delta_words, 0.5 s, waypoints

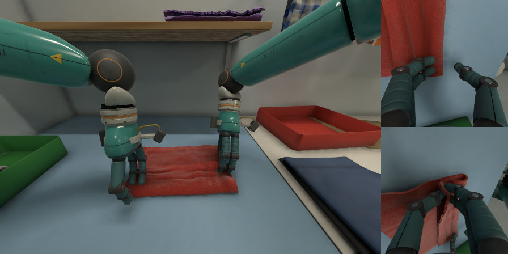R 91 261 254, -9 88 -47, 5 -47 -88, 0, tips 0 -6 147, 12 8 149, -12 7 148. L -129 252 184, 3 97 -23, 5 -24 -97, 36, tips 0 27 146, 12 -26 147, -12 -26 147. Base. Head 0 29. Camera 289, 0 48 88, 100 0 0

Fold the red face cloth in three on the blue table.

R right 1 away 5 open 1t500512495i500490496m500491496 L down 2 near 9 tipaway 0 open 1t500500500i500499499m500500500 B500500500 E500500
